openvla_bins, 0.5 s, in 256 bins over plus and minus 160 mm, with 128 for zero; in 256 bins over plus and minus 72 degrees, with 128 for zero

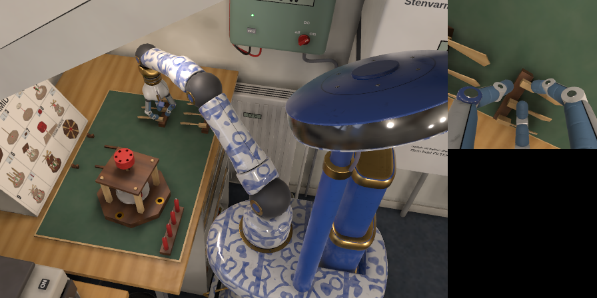R -224 -132 1660, 7 65 76, -98 -10 18, 30, tips 0 -23 147, 20 11 146, -20 11 147. Base. Camera 2062, 0 -64 -77

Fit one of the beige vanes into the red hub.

127 134 136 128 128 128 53 128 128 128 128 128 128 128 128 128 128 128 128
